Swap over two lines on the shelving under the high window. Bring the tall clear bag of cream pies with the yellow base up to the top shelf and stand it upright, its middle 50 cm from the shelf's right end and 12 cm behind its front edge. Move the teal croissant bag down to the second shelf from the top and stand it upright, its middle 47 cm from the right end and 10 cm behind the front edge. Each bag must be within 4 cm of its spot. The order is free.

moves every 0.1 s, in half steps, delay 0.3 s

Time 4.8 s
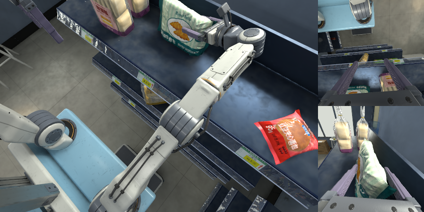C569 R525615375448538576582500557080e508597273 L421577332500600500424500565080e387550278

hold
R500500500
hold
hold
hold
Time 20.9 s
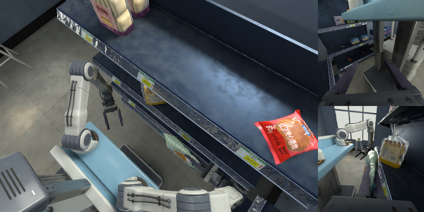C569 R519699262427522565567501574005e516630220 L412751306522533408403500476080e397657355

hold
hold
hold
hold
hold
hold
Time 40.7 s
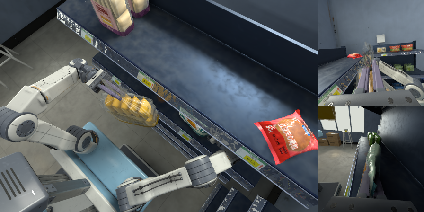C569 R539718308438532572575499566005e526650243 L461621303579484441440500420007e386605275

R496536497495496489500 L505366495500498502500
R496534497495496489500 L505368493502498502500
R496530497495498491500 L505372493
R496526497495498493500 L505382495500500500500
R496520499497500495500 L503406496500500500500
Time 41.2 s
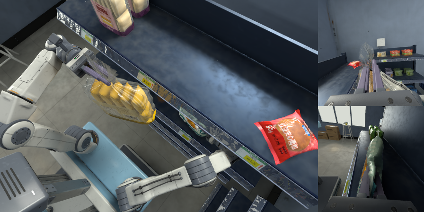C569 R538724307440539569574495567005e526650244 L462588301579488440440500420007e384606272

L502434498
L500464498
L500482498
L500494500
hold
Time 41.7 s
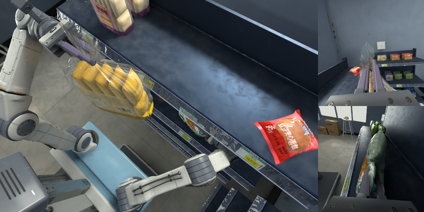C569 R538728307441544568573493568005e526650244 L463565300580490440440500420007e387605278

hold
hold
hold
hold
hold
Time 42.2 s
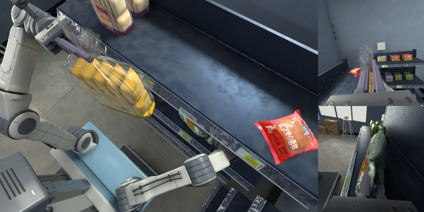C569 R538728307441544568573493568005e526650244 L463563299580489441440500420007e387605278

hold
hold
hold
hold
hold
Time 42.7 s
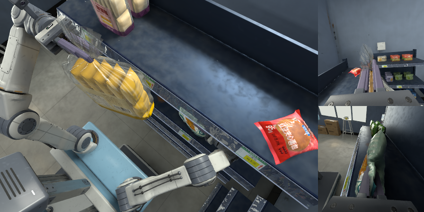C569 R538728307441544568573493568005e526650244 L463563299580489441440500420007e387605278

R500498502499500506500 L518498504500496500500
R501486506500502512500 L537498511500492500500
R501466508503504519500 L570500522500484500500
R501454508505504521520 L595500531500478500500
R505462509501504520500 L616500536500474500500
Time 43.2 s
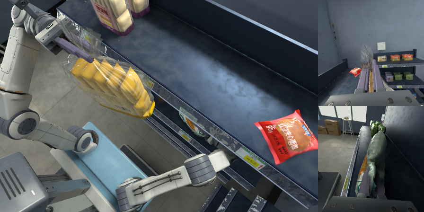C569 R538728307441543568573493568005e526650245 L463563300580489441441500420007e387605279

R507478509496506516524 L628500540500470500500
R507492507492506513500 L632500540500468500500
R507496507490506513516 L632498540500468500500
R507500505490506511500 L631498542500468500500
R505500505493504509506 L633500543500468500500
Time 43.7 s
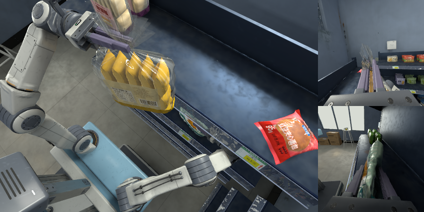C569 R539721308438535570575503566046e526651244 L485563306588490454454499411007e391606284

R504500503495504507500 L631500542500468498500
R504500503495502505506 L630498540500468498500
L624500539500470498500
R502500502497502504506 L612502536500472498500
R500500500497502504500 L587510528500478498500
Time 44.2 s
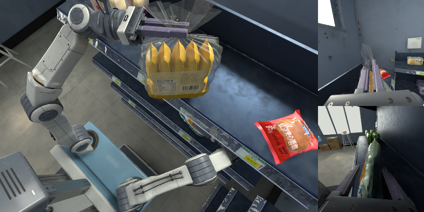C569 R540720310438534570577513562068e527652245 L515564315597491476476500403006e404608292

R500500500495502505500 L560516520500484498500
R502498502495502505500 L531524510
R503498505495502505500 L514530504
R505498507495504505500 L502528500
R507498505493504507500 L498524500
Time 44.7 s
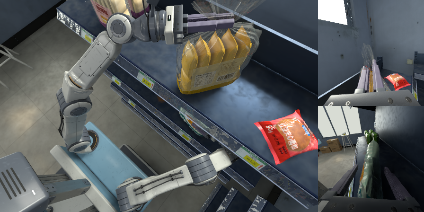C569 R541720310438534570578517561080e527653245 L537566322599492494494500400007e423616298

R507500505493504507500
R507500505493504507500
R507500507495504507500
R507500507495504507500
R505500507495502507500 L500502500
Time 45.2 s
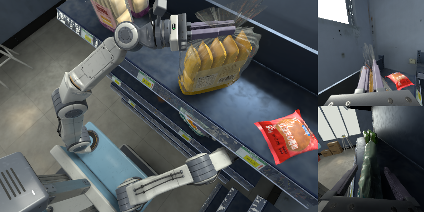C569 R542720311438534570578525557080e527654245 L540572323600491496496500400007e420614296

R505500505493502505500
R503500505495502503500
hold
hold
hold
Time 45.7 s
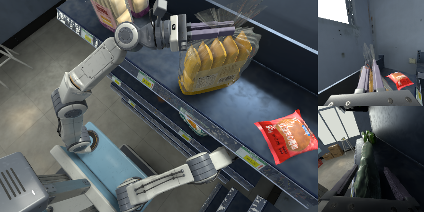C569 R543720312437534570578531554080e528656246 L540572323600491496496500400007e420614296

hold
hold
hold
hold
hold
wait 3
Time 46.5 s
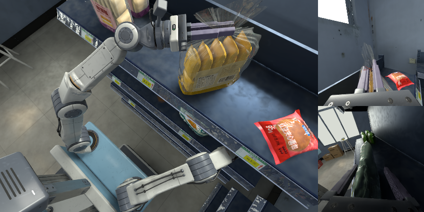C569 R544720313438534570578533554080e528656246 L540572323600491496496500400007e420614296

hold
hold
L500498500
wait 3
R500498498502500498500 L498500500500500500540
R501498494503498496500 L496500499500500500540
R499498492505498495500 L488500500500500502540
R497498492505496495500 L474500500499498504533
R497498490507496495500 L451498501501496506500
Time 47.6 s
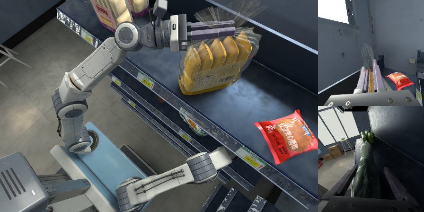C569 R544720313438534570578532554080e528656246 L540572323600491496496500400023e420614296

R497496490507496493500 L433496501501496510500
R497496490507496493500 L419494503500496512500
R497496490507496493500 L411494502500496514500
R497498490505498493500 L404496495500496518500
R499498492505498495500 L399498486499496524500
